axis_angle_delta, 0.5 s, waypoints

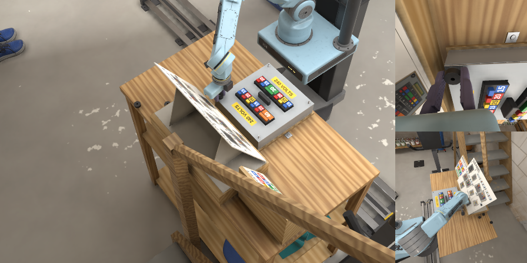R 584 161 83, 0 0 -100, -99 -17 0, 26. Base. Camera 1253 1090 1613, -27 -47 -84, -81 59 -6

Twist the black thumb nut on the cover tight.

position: 0.7 1.3 0.0; rotation: 0.01 -0.01 -1.00 61.4; gripper: 0.0
base: 0.0 0.0 0.0
